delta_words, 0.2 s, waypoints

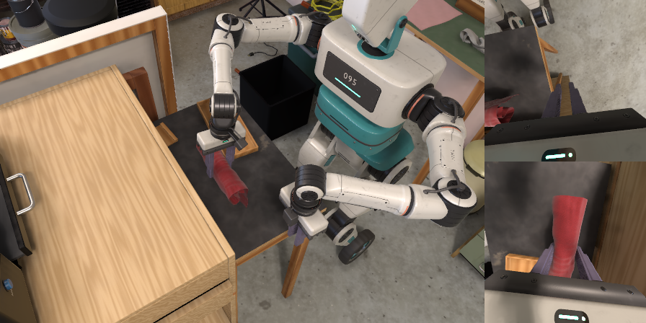R -64 966 678, -8 100 -5, -88 -10 -47, 50. L 145 938 446, 0 100 0, 50 0 -87, 20. Base. Camera 1064, 0 81 59, 100 -1 0

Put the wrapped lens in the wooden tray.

R left 8 up 1 away 55 tipaway 2 cw 1 tipright 4 close 20 L right 0 tipaway 0 B500500500
